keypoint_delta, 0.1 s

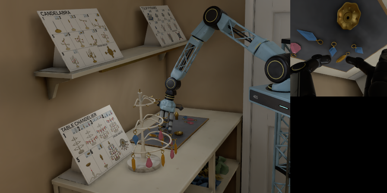R 69 721 1972, -29 95 -10, 5 -9 -99, 40, tips 0 -33 158, 30 125 157, 0 30 161, -30 122 159. Base. Camera 788, -1 26 97, 100 5 0

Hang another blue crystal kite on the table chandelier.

R490520519487496494500498495t500500500i500500501m500500500r500503497 B500500500
